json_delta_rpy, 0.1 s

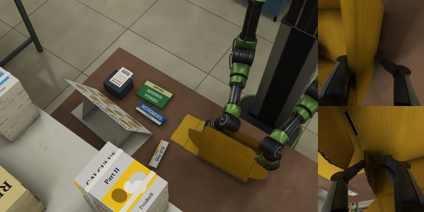R 567 -100 36, 25 2 -97, 14 99 6, 20, tips 0 -19 144, 12 19 147, -12 18 147. L 520 143 26, 4 -39 -92, -8 92 -39, 4, tips 0 15 142, 12 -7 144, -12 -7 144. Base. Camera 1323 248 1730, -40 -34 -85, -61 79 -3

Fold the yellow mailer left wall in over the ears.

{"right": {"position": {"x": -0.3, "y": 0.1, "z": 11.0}, "grip": 0.17}, "left": {"grip": 0.00}}
